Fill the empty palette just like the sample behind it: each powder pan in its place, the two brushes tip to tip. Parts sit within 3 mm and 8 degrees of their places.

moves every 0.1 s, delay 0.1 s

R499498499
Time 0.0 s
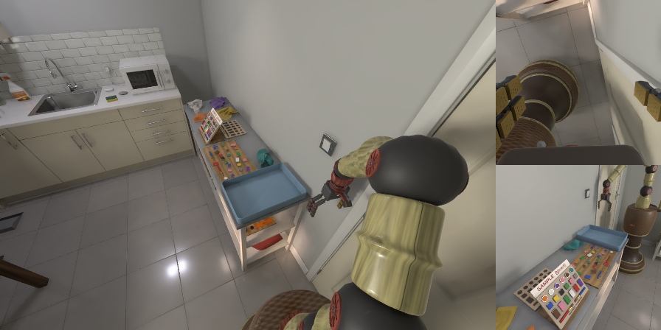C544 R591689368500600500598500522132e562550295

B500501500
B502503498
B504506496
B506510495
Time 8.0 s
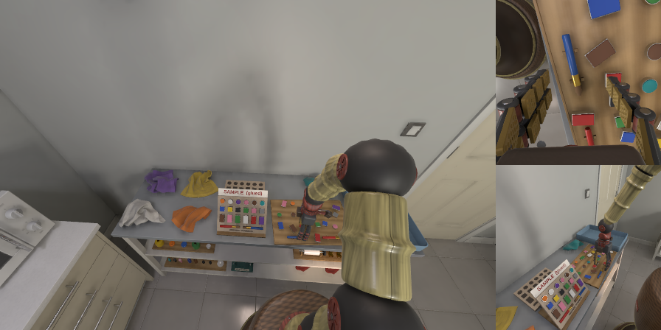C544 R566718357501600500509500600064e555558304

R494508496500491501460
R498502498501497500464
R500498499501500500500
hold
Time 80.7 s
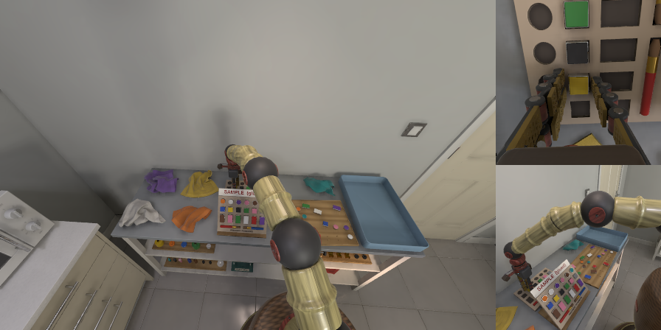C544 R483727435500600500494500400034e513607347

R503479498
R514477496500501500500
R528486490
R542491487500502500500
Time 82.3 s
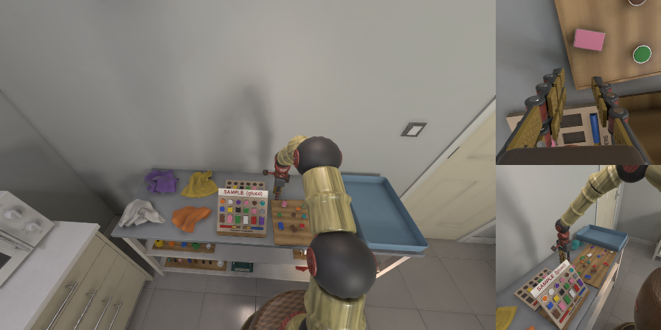C544 R549717409500600500481500402034e549575331

R549498473500503500500
R549498471499503500500
R548499471499503499500
R547500470500503499500
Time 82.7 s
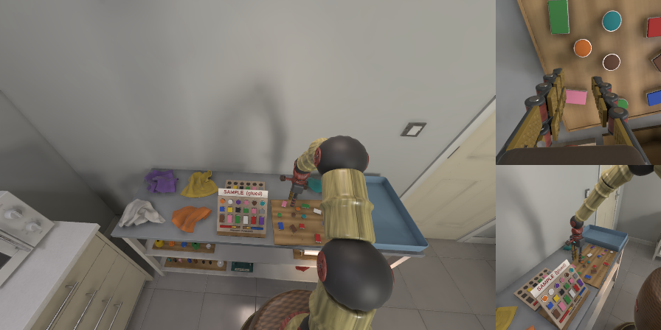C544 R567717399499600500477500403034e557572326

R547500469500503499500
R547500469500503499500
R545501469499502499500
R542503469499502499500
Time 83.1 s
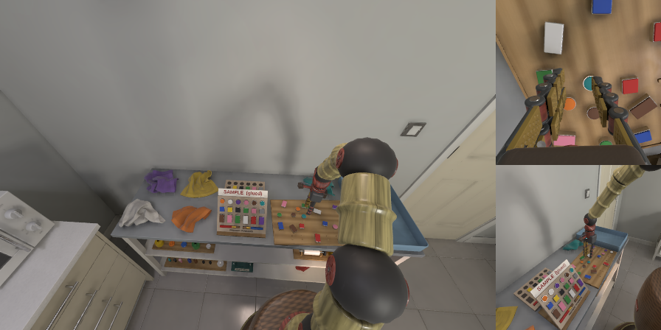C544 R587718387499600501473501404034e567569320

R538503472500503499500
R530503477
R520502484
R510501491499501499500
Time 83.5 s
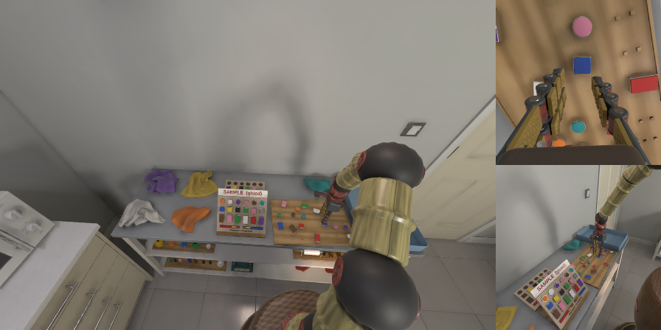C544 R604720375499600501470501405034e576569315

hold
R499499499
hold
hold
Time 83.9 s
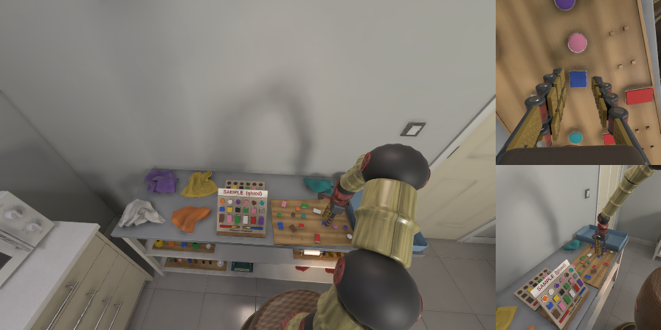C544 R606721374500600500469500405034e576569315

hold
R499498499
R498498499
hold
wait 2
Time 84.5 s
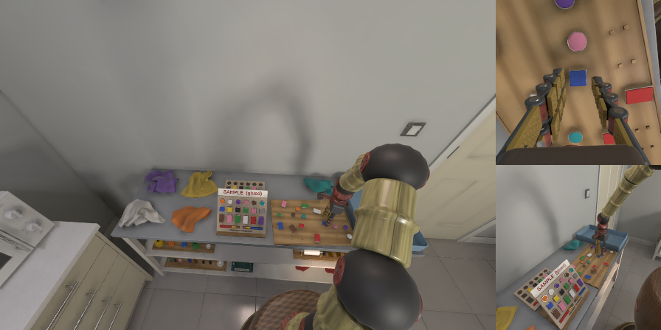C544 R605720374500600500469500405034e576569315

R499509498500499500500
R499518499
R499519499
R500510500
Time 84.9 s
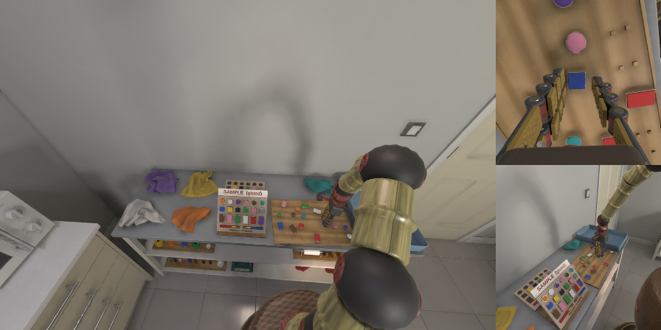C544 R605726374500600500470500405034e578573318

hold
hold
hold
hold
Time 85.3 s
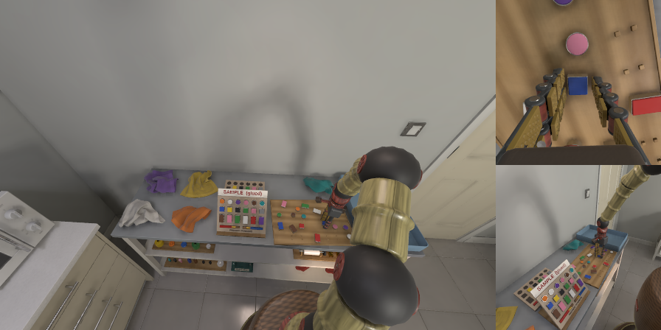C544 R605728374500600500470500405034e578573318

R499499499500500500486
hold
hold
R500498499
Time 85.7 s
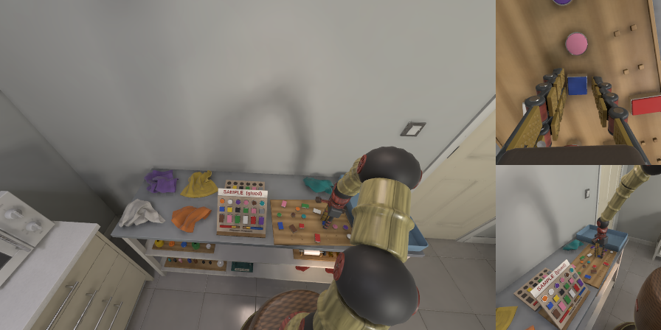C544 R605728374500600500470500405034e578573318

hold
hold
hold
R499498499
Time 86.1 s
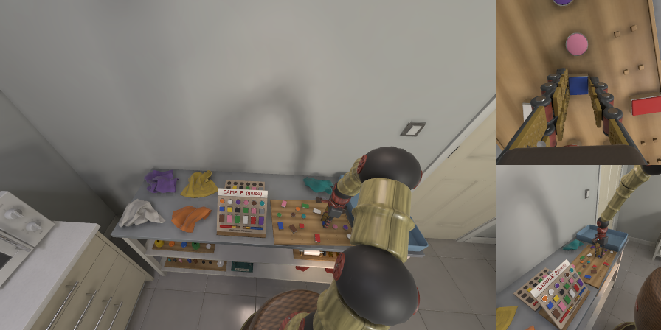C544 R605728374500600500470500405025e578573318

R499496499501500500494
R499487499
R497478499500500500500
R489479507500499500500
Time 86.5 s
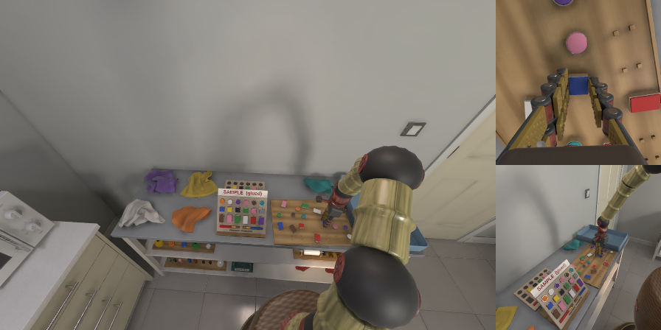C544 R605723374500600501470501405025e576570316

R478487515
R466493525499498500500
R458494531500497500500
R455494532
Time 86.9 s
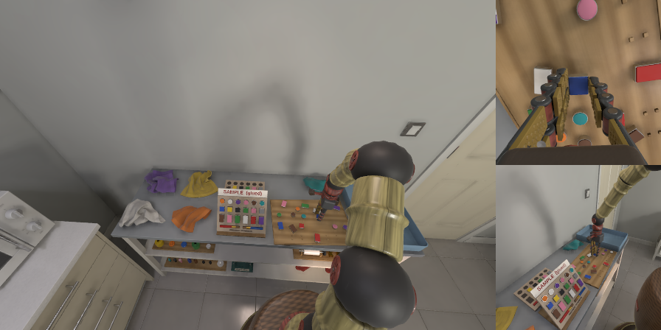C544 R595720382500600500472500404025e572570318

R454495530501498501500
R454495529501497501500
R453496528500497501500
R453497528500498500500
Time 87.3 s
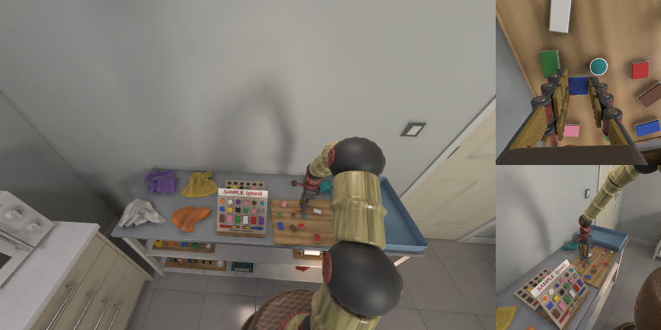C544 R576719395500600500476500403025e562571324

R452497527501498500500
R451497526501497501500
R451497525501497501500
R451498524501497501500
